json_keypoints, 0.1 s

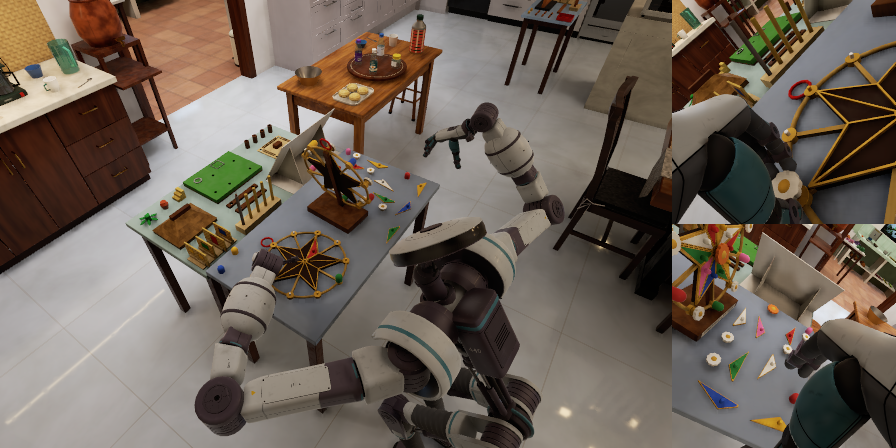R 442 -626 1090, 0 0 -100, 100 0 0, 119, tips 21 -14 152, 30 130 154, 6 130 155. L 739 131 853, 3 -1 -100, -93 38 -3, 30, tips 21 -31 153, 34 -81 155, 9 -82 154. Base. Camera -61 690 2085, 44 -54 -71, -79 -62 -2
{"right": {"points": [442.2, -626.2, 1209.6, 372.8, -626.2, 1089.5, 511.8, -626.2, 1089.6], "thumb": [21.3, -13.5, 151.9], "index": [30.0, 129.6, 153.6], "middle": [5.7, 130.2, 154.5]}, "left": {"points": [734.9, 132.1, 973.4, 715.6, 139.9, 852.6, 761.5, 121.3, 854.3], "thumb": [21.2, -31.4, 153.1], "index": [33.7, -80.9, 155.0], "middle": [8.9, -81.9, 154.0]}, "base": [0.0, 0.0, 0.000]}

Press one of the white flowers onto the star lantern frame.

{"right": {"points": [442.2, -626.2, 1209.6, 372.7, -626.2, 1089.6, 511.7, -626.1, 1089.6]}, "left": {"points": [735.2, 132.7, 969.4, 722.5, 136.9, 848.9, 754.5, 124.1, 850.0], "thumb": [23.2, -50.5, 148.0], "index": [32.0, -69.9, 151.9], "middle": [8.7, -73.9, 151.1]}, "base": [0.0, 0.1, 0.000]}
